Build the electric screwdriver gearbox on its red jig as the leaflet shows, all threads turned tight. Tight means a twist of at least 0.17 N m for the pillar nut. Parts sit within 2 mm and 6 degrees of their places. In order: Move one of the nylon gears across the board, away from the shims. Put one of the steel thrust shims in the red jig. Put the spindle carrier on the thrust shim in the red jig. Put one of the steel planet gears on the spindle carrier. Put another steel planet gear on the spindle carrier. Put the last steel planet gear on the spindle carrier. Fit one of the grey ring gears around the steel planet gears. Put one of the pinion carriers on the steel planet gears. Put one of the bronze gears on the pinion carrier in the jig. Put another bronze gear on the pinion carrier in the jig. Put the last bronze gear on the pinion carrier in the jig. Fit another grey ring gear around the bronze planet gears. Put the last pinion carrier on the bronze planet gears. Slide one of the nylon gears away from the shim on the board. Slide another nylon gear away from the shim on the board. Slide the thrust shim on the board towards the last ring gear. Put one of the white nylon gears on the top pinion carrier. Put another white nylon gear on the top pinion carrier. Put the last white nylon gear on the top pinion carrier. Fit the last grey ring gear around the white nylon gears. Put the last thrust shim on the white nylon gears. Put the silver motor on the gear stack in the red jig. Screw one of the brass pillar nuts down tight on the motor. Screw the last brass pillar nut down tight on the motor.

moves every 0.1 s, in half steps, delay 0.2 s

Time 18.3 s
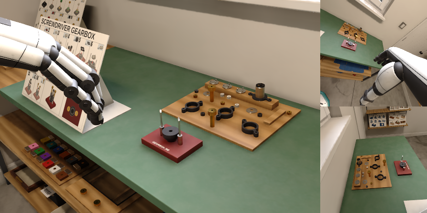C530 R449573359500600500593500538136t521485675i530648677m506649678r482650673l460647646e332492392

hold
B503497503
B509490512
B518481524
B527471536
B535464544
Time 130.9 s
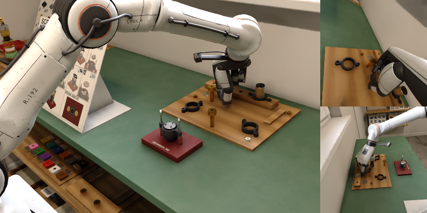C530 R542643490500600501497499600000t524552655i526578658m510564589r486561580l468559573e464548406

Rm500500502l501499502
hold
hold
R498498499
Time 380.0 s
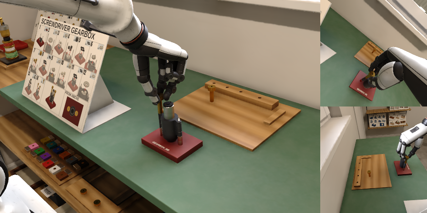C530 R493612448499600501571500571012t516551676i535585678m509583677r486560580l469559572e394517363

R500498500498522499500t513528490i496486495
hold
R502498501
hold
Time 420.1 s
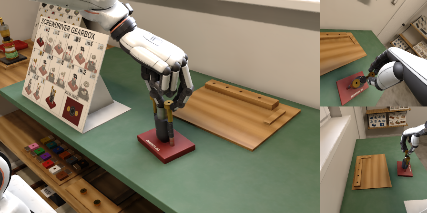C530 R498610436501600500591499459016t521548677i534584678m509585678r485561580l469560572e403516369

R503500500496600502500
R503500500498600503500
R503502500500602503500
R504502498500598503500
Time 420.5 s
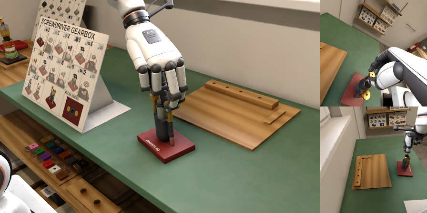C530 R499610436502600500548499412016t521548677i534584678m509585678r485561580l469560572e418518388

R502502497500588503500
R501502498500572503500
R501500498500544503500
hold
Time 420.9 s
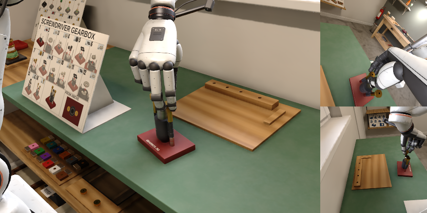C530 R499610436501600499469499405015t521548677i534584678m509585678r485561580l469560572e433525399

hold
Rt501507498i499496499m500496498
Rt500502499i500499499m500498499
Rt500499500i500501500m500501500
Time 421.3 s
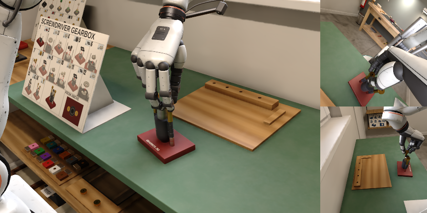C530 R499610436499600499451499413016t521548677i534585678m509586678r485561580l469560572e437527400

Rt500499500i500501500m500501500
Rt500498500i500502500m500502500
Rt500498500i500502500m500502500
Rt500494500i500506500m500506500r500499502l500499502
Rt500493500i500507500m500507500r500500505l500500504
Ri500505500m500504500r500499506l501498505
Rr501495506l502497508
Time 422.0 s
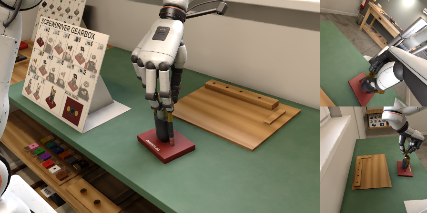C530 R499610436499600499451499413022t521545677i534588678m509589678r485561580l469560572e437527400

Rr501496506l502496505
Rr500499506l501498504
R498494499r500501505l500500503
R500492497r500500503l500500502
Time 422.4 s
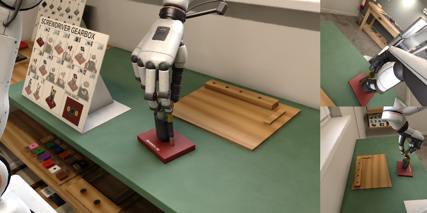C530 R499610436499600499451499413034t521539677i534593678m509594678r486557587l469557580e437527400

R500492497500496500500t500501500r500500502l500500502
R498494499500470500500
R497496500500440500500
R496496499500418500500
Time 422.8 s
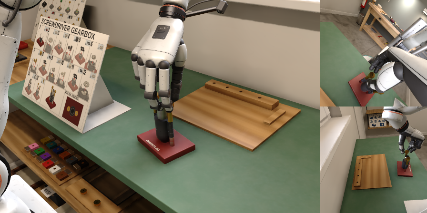C530 R500609436499600499452499412034t521539677i534593678m509594678r486557593l470555584e437527400

R497496498501406498500
R497496498501398498500
R495496496501400498500
R494496498501398498500
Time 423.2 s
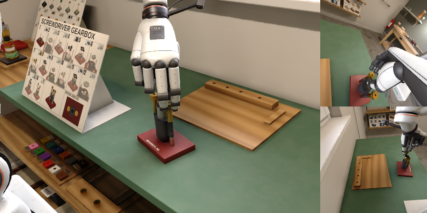C530 R499609436499600499508499400033t521540677i534593678m509594678r486557594l469555585e426521395

R494496498501400498500
R497496498501398498500
R498498496504404498500
R498498496504414498500
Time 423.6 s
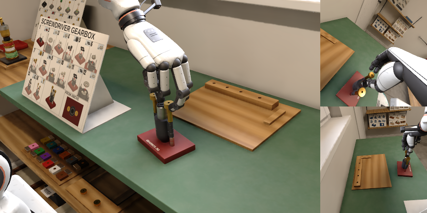C530 R499609436499600499575500434033t521540677i534593678m509594678r486557594l469555585e410516377

R498496496504422498500
R498498496504430498500
R498498496504442498500
R500498497504452498500
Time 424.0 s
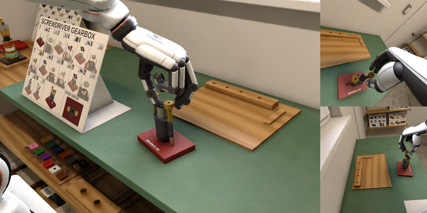C530 R498609436500600499600500494033t521540677i534593678m509594678r486557594l469555585e396517362

R502498497503456500500
R502498497503458500500
R502498497503460500500
R501498496503462500500
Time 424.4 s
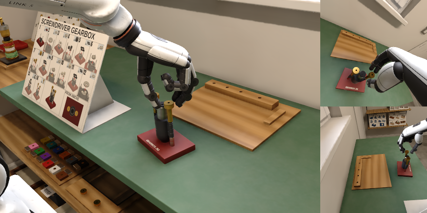C530 R498609436500600499594500534033t521540677i534593678m509594678r486557594l469555585e390518359

R502498497503462500500
R501500498502460501500
R501500498503460502500
R501498498503460502500
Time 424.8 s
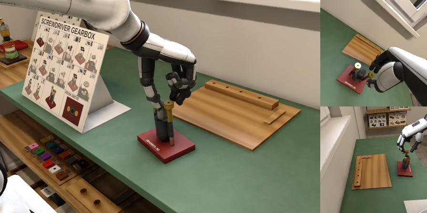C530 R498609435501600500580499561033t521540677i534593678m509594678r486557594l469555585e389518362

R501498498502458501500
R501500498502450501500
R502500497503446502500
R502500497503444502500
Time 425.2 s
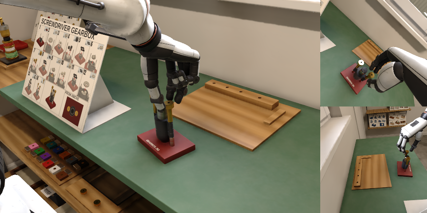C530 R498609435501600500557500582033t521540677i534593678m509594678r486557594l469555585e392517366

R501502498502438501500
R501502498500428503500
R503502500500422503500
R503502500499424504500
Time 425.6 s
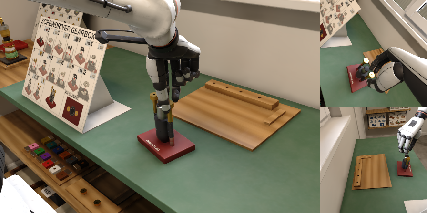C530 R499609435502600501517499599033t521540677i534593678m509594678r486557594l469555585e404516371

R503502500499434504500
R502502501499462504500
R500500500499488504500
hold
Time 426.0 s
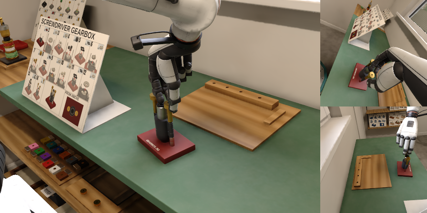C530 R499609435501600501462499592033t521540677i534593678m509594678r486557594l469555585e421517376

hold
R498504499
R497506498t500503500i500498500m500497500
Rt500506500i500495500m500494500
